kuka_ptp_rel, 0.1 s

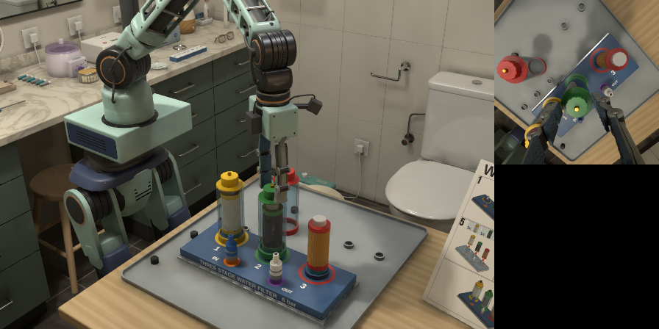R joints -17 40 -44 83 29 68 -93, 574 -109 206, 0 0 -100, 88 -48 0, 57. Torso joints 434. Base. Camera 1167 -946 794, -55 70 -47, 79 61 -2

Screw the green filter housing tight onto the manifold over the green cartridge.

PTP_REL {A1 1.73, A2 -0.76, A3 2.93, A4 -0.11, A5 -2.09, A6 -0.55, A7 -9.80}
